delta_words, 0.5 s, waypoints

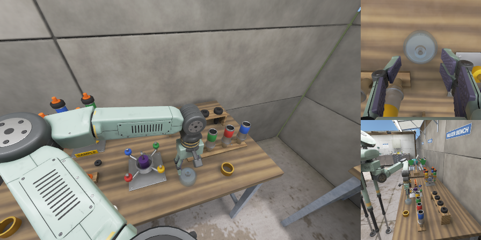R 31 500 308, 0 100 0, -95 0 -30, 66. Base. Head -17 40. Camera 597, 0 64 77, 100 0 0

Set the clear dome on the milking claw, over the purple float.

R right 2 down 21 near 1 tipaway 0 B500500500
